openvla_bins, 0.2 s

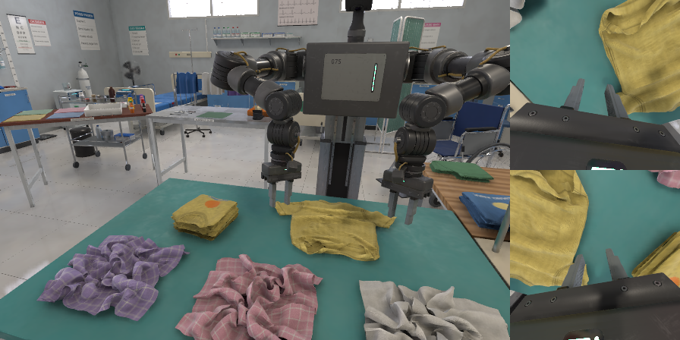R 75 95 858, -2 96 29, -90 10 -42, 40. L 396 126 776, -2 96 29, -55 -26 80, 39. Base. Camera 1277, 0 -93 -37

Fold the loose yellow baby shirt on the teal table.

129 132 115 126 124 127 93 122 131 116 125 132 129 89 128 128 128
